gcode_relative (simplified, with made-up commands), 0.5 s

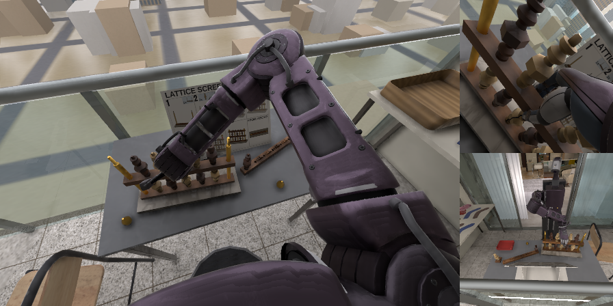R 423 76 152, -1 -2 -100, 97 23 -1, 32, tips 13 21 106, 18 63 107, 3 69 105, -12 54 105, -24 62 92. Base. Head -15 54. Camera 122 -19 624, 56 -15 -81, -25 -97 0

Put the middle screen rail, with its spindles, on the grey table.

G91 G1 X0.0 Y-0.5 Z14.4 A0.4 B-0.7 C0.1 S17.3
